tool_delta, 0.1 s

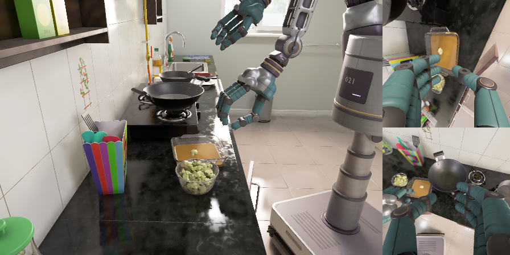R 152 140 1310, -67 71 -22, -31 0 95, 59, tips 0 -45 232, 37 42 234, 0 42 234, -37 42 234. L 162 410 1009, -57 82 -8, 81 58 12, 33, tips 0 32 232, 37 -29 235, 0 -29 235, -37 -29 235. Camera 579, 0 40 91, 100 -1 0

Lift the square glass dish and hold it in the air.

R500500500500500500501t500499500i500500500m500500500r500500500 L500503507500500500501t500500500i500500499m500500499r500500499
